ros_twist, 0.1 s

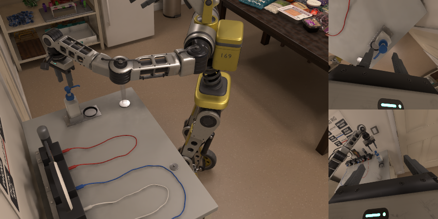R 375 -104 405, 65 70 -30, 69 -71 -16, 110. L 585 316 220, 0 0 -100, 92 -38 0, 52. Base. Camera -39 1227 1016, 15 -71 -68, -98 -21 0

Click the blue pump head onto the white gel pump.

right_twist: {linear: {x: 0.000, y: 0.000, z: 0.000}, angular: {x: 0.00, y: 0.00, z: 0.00}}
right_gripper: {position: 0.110}
left_twist: {linear: {x: -0.001, y: 0.001, z: 0.135}, angular: {x: 0.00, y: 0.00, z: 0.00}}
left_gripper: {position: 0.052}
cmd_vel: {linear: {x: 0.000, y: 0.000}, angular: {z: 0.00}}
